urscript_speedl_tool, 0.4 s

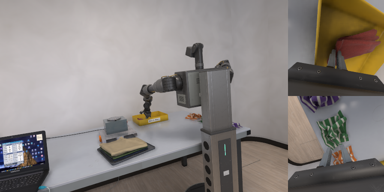R 612 353 1731, -1 100 0, -96 -1 -29, 30. L -22 512 1897, -12 94 33, -33 -35 88, 5. Base. Camera 545, -1 12 99, 99 11 0

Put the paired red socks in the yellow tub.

speedl(in_tool([0.000, 0.000, 0.000, 0.00, 0.00, 0.00]), a=5) # right
rq_move(186) # right
speedl(in_tool([0.001, 0.017, -0.004, 0.02, 0.00, 0.00]), a=5) # left
rq_move(189) # left
set_base([0.000, 0.000, 0.000])
